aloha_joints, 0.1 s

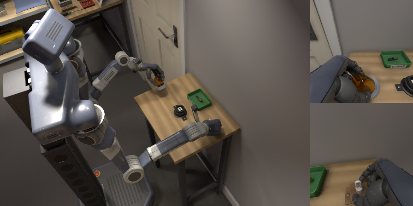R joints 30 24 -33 80 33 -52 28, 608 -149 37, 18 60 -78, 96 -29 -1, 19, tips 15 23 124, 15 70 125, 6 44 74, -10 41 66, -21 39 60. L joints -13 1 27 118 24 -74 22, 465 179 100, 20 -55 -81, -94 -35 0, 33, tips 15 -22 124, 20 -71 126, 4 -69 126, -13 -63 121, -28 -65 109. Torso joints 630. Base. Camera 171 -856 1197, 15 63 -76, 93 -35 -10
[-0.233, 0.010, 0.472, 2.055, 0.424, -1.300, 0.381, 0.34, 0.015, -0.022, 0.124, 0.020, -0.071, 0.126, 0.004, -0.069, 0.126, -0.013, -0.063, 0.121, -0.028, -0.065, 0.109, 0.520, 0.412, -0.573, 1.398, 0.568, -0.909, 0.496, 0.20, 0.015, 0.023, 0.124, 0.015, 0.070, 0.125, 0.006, 0.044, 0.074, -0.010, 0.041, 0.066, -0.021, 0.039, 0.060, 0.630, 0.000, 0.000, 0.000]

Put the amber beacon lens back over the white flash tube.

[-0.233, 0.010, 0.472, 2.056, 0.424, -1.300, 0.381, 0.19, 0.018, -0.055, 0.113, 0.020, -0.048, 0.118, 0.004, -0.057, 0.122, -0.013, -0.062, 0.121, -0.028, -0.065, 0.109, 0.521, 0.409, -0.573, 1.405, 0.565, -0.914, 0.499, 0.15, 0.015, 0.028, 0.124, 0.015, 0.066, 0.125, 0.006, 0.043, 0.074, -0.010, 0.041, 0.065, -0.021, 0.039, 0.060, 0.630, 0.000, 0.000, 0.000]
